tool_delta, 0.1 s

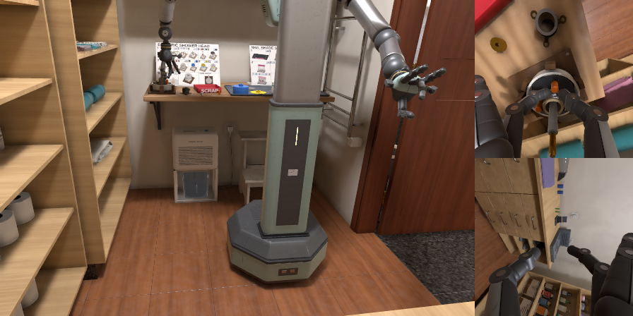R 502 175 891, -13 30 -95, 10 -95 -31, 44, tips 0 -31 145, 23 102 129, 0 30 147, -23 102 129. L -400 263 1934, 0 100 0, -34 0 -94, 12, tips 0 16 145, 23 -103 129, 0 -13 146, -23 -102 130. Base. Camera 1220, 1 37 93, 100 -4 0

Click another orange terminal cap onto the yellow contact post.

R500500500500500500501t500499500i500500500m500500499r500499501 L500499500500500500492t500496500i500500500m500505500r500500500 B500500500
